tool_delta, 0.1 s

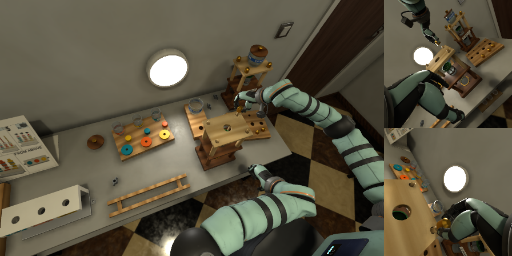R 246 600 444, 0 100 0, -66 0 75, 16, tips 13 24 104, 20 53 105, 6 53 105. L 271 632 159, 0 100 0, 36 0 -93, 40, tips 12 -3 105, 12 -75 105, 6 -36 62. Base. Camera 965, 6 87 49, 100 -7 0

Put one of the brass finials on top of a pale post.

R500499501500500500485t500511497i499495499m499495498 L500500500500500500501t500500500i500499500m500500500 B500500500
